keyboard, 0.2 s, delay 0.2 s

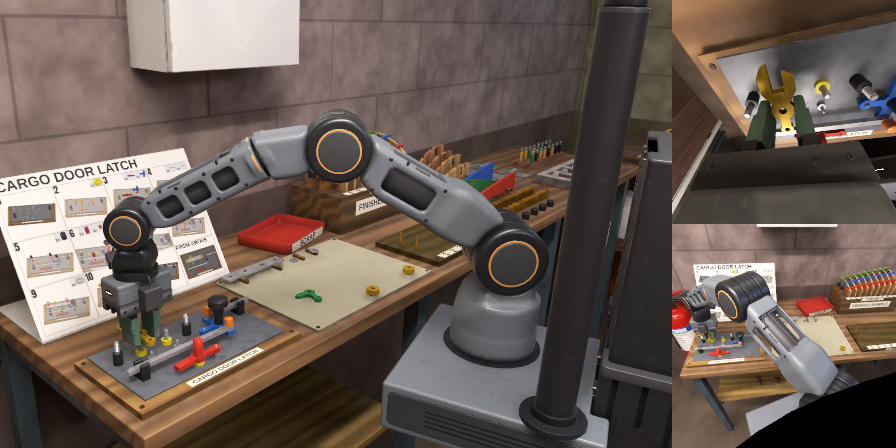R -303 507 893, 0 100 0, 65 0 76, 25. Base. Camera 562, 1 33 94, 100 -3 0

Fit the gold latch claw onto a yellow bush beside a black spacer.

> f2 q1 x25
